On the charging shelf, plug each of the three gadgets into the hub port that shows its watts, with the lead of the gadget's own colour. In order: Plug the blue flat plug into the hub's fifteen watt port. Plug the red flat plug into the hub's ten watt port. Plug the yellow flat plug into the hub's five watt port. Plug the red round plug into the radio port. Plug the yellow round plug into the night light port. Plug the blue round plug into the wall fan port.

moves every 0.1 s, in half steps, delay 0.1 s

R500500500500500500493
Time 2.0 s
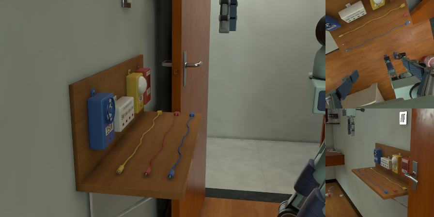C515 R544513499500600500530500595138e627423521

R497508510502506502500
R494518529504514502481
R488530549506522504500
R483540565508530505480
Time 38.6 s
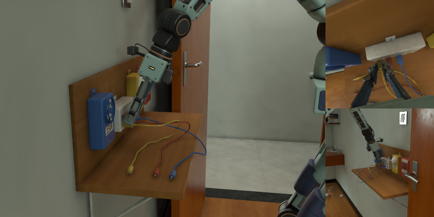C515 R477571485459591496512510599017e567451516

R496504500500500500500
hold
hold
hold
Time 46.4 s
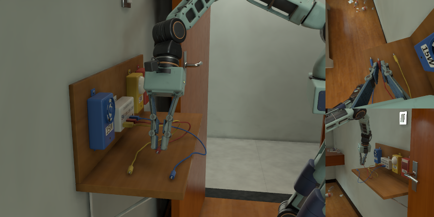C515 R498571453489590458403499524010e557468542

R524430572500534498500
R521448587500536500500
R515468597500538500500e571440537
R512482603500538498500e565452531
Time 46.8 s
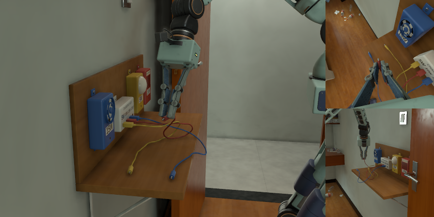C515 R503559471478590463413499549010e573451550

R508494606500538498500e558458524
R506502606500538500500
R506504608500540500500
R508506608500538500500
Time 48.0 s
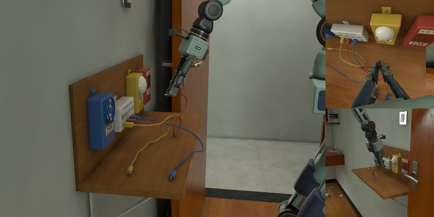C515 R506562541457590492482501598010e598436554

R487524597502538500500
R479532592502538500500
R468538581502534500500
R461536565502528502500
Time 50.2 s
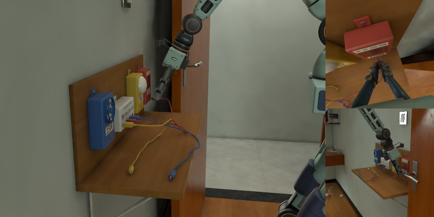C515 R492572568457590507516500599010e583445555

R490500503
R486500503
R484498503
R480498504
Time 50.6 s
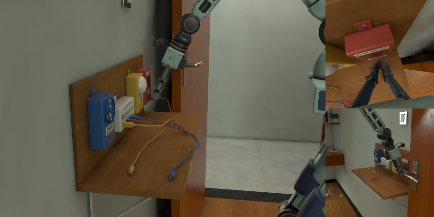C515 R491572568458590507516500599010e582446556

R478498504
R474498504
R470498504
R468496506
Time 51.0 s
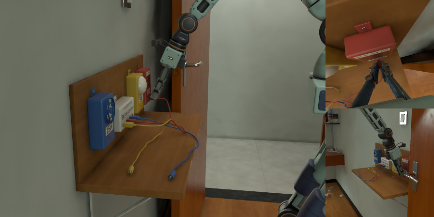C515 R490572568460591507516500599010e581447556

R498502500500500500500
hold
hold
hold
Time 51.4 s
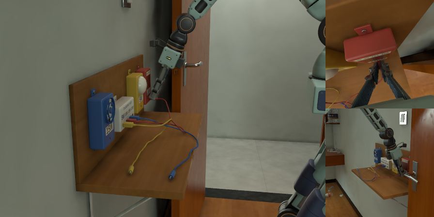C515 R489572569460591507516499599010e581447556

hold
hold
R508502499
R510502497
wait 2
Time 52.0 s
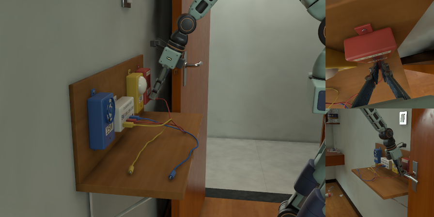C515 R489572569459591507516499599010e581447556

R502498500500500500500
hold
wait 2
R500500500
hold
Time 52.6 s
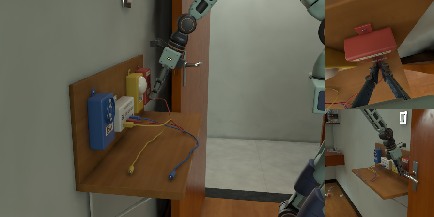C515 R489572569459591507516499599010e581447556

hold
hold
R500500500500500500510
R500500500500500500506
hold
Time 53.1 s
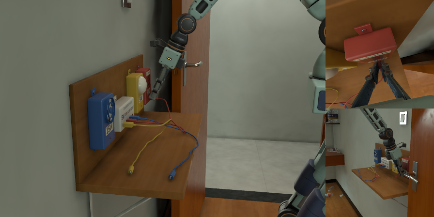C515 R489572569459591507516499599016e581447556

hold
R504496500
R514484497500500498500
R523468492500498498500
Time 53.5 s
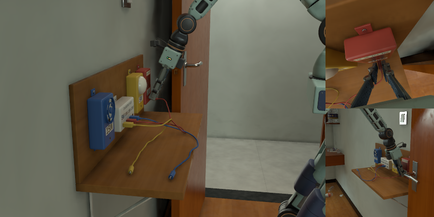C515 R490572568459591507516499599016e582446556

R532454473500490500500
R537452453500480500503
R537460433500470500503
R534472419498464498500
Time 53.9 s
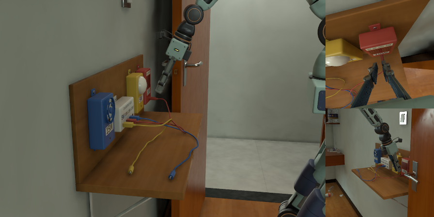C515 R497562561459591503506499600016e593438554

R521484412498462498500
R507492409500462500500
R495498406500464500500
R489502405498464500500
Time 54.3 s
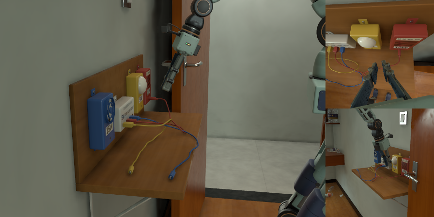C515 R501559542459591492478499598019e595437554

R485504405498462500500
R483504407498462500500
R483504407500462500500
R483504407500464500503
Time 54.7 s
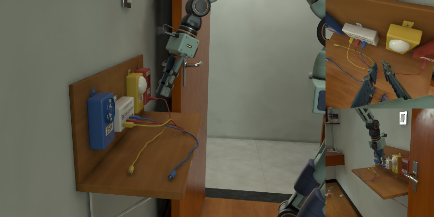C515 R498559522463591481452499588019e589441555

R485504405498464500500
R483504407498462500500e457536509
R483504409500462500500e454538506
R485504409500464502500
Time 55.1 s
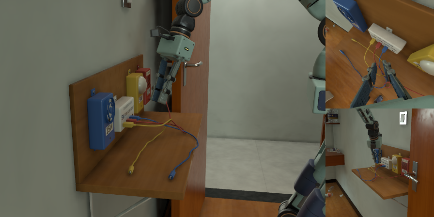C515 R495560502470591471430499571022e579448556

R485504407498464502500
R485504409498464500500
R483504407500462500500
R483508405500462502503
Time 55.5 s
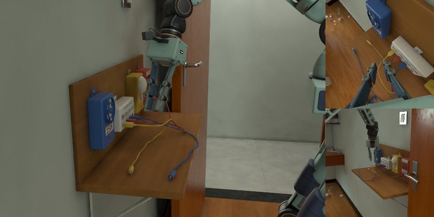C515 R491561482479591464413499549023e568457552

R481516407498464502500
R477528413498464502500
R472548422500464502500
R471564430500466500500
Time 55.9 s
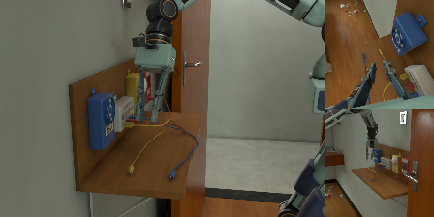C515 R487566462489591459403499523025e555472543

R472576444500472500500
R475574460498478502500
R486556477498488502500
R496536494500496502500
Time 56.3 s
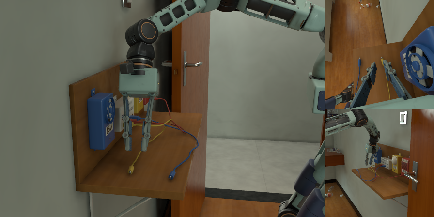C515 R482581451498591458400499503025e546489534

R498518502
R500510502
hold
hold
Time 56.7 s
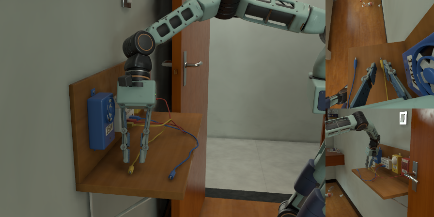C515 R481585451498591458400499503025e546490534

R498498500
hold
hold
R496500500498502500500
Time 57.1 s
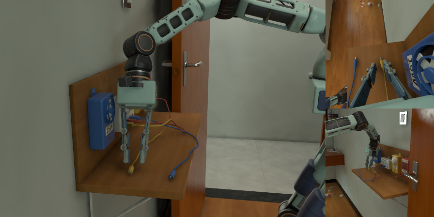C515 R481585451497591458400498503025e546490534

R492500501
R490502501498502502500
R492504499500502502500
R496508500
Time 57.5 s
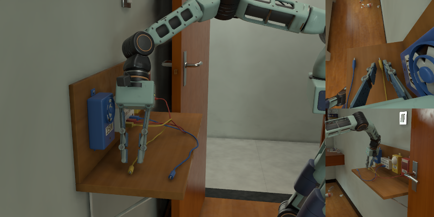C515 R480585451496590457400498504026e546491534

R498510500500502500500
R500514500
R500516500
R500512498
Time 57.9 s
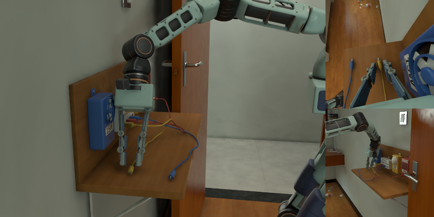C515 R479588451496590457400498505025e546492533

R500506500
hold
hold
R498500500500500500474
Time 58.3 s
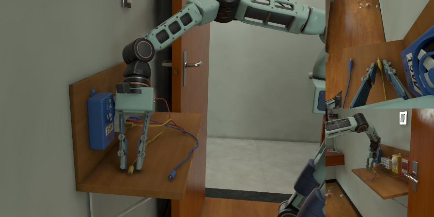C515 R479589451495590457400498505025e545493533

hold
hold
hold
hold
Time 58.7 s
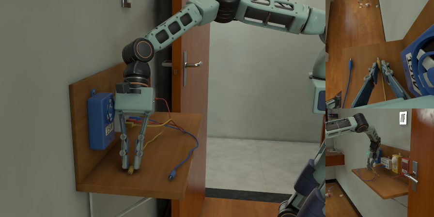C515 R479589451496590457400498505011e545493533

hold
hold
hold
R500480500e502494506
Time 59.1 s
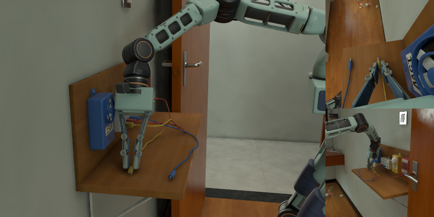C515 R479589451495590457400498505010e545493533

R504458502500502500500
R513434515500512500500
R526424528500524498500
R533418540498532498500
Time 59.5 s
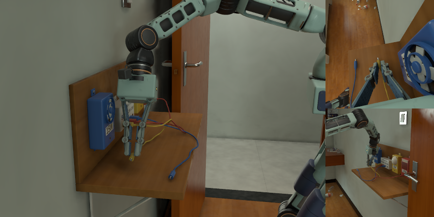C515 R482576454491590458401497515010e550481538

R536422545498536498500
R534438550500538498500
R532452556500538498500
R529466560500538498500
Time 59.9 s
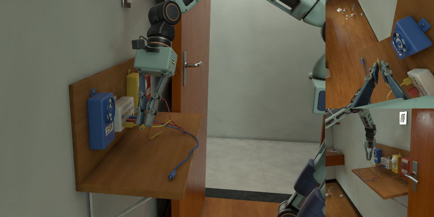C515 R489562465480590461409498542010e563460544

R523476564500538498500
R519484569500538498500
R520490573500538500500e550452504
R518498575500538500500
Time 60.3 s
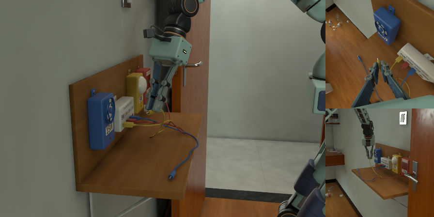C515 R494558479470590468425498566010e575447546

R518504575500538498500
R516504575500538498500
R516504577500540500500
R516506577500540500500
